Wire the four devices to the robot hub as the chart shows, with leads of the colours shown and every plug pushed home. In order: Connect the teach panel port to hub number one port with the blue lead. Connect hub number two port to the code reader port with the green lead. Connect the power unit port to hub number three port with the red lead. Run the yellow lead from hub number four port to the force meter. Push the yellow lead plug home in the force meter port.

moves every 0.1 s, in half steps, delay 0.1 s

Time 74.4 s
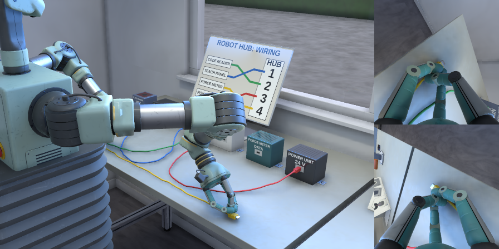C521 R533665507546567442459574553003t500514631i505493639m495497640e523584487 L396666644448567553453426548010t500483630i505508638m496511637e379583640

Rt500495508i488503496m513499495 Lt500499503i474504483m526502484
Rt500493506i489503496m512499494 Lt500498502i472505481m528503481
R497498497t500490507i493505499m507502497 Lt500497500i471505479m529503479
Rt500485510i500509504m500506502 Lt500496499i470506477m530504478
Rt500485510i500509503 Lt500495497i469506475m531504476
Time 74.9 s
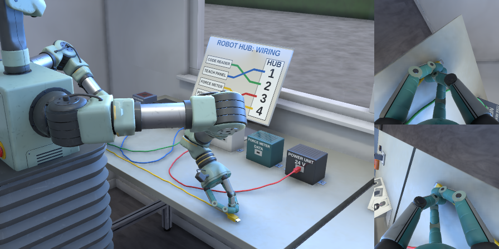C521 R534665507547566442459575553003t500514635i506494641m494497643e523583487 L396665644448567553452426547012t500481632i505509640m496511639e378582640

Li468507474m531504475
L498500499t500495497i468506473m532504474
Lt500497498i473510474m523498484
R499492497t500485508i501503500m499504500 L501494498t500505504i479508480m516499489
R498478499t500472510i512510502m488510502 L501482498t500521511i501496498m497490505
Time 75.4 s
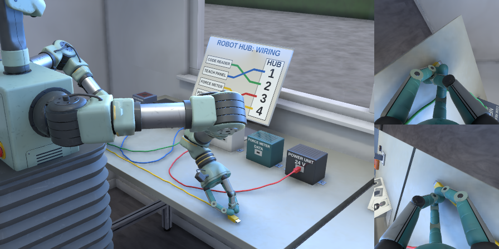C521 R533665507547566442459575553002t500510638i508499645m492499645e523583487 L396665644448567553452426547016t500476630i497505639m506517631e378582640

R494458504t500458509i524517502m476517502 L505462493t500546516i528480507m470474514
R484440513t500457507i525518501m475518501 L511438483t500560517i532478507m462468514
R475442524t500475500i518514500m482514500 L520438474t500552516i533478506m467469511
R468462530501500503500t500488499i509509500 L527458466t500530504m481479503
R471490527 L526486469t500512500
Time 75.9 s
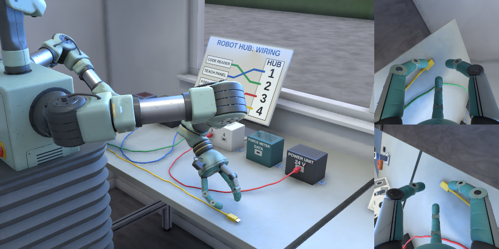C521 R531656509547567442459575553060t500463647i534517647m466518647e523577488 L399656642448567553452426547049t500533647i529484647m470488646e379576640

R482508518t500496500 L517504481i504497500
R491512507 L508510492499500502500
Rt500498500 L500508496m499499500
R496500498
L497498497
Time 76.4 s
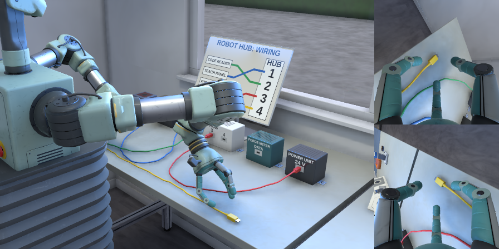C521 R528657513546567442459574553067t500459647i536521647m464520647e522578492 L402656638448567553453426548066t500541647i536479647m465480647e384576638

hold
hold
R504504491500496500500t500509500i492496500m508496500 L493506506t500492500i493504500m508504500
R506512481500492500500t500513500i489494500m511494500 L485514511t500488500i489506500m511506500
R511526468498488499500t500513500i489494500m511494500 L474528520503502499500t500488500m511506500
